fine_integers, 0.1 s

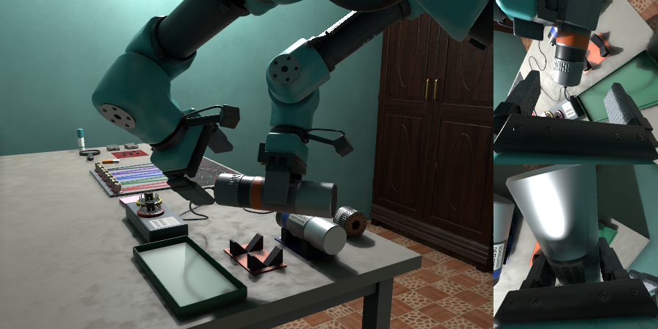R 640 11 139, -9 39 -92, -19 90 40, 58. L 727 92 191, -16 -70 -70, -17 71 -68, 94. Camera 297 616 359, 55 -80 -23, -83 -57 0
64010,1084,13938,3206,-30115,-6233,5777,72663,9167,19131,1468,-27108,11045,9400

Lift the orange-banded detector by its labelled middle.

63614,1161,14370,3748,-29925,-6605,4779,73116,8213,18465,1569,-26766,11563,9400
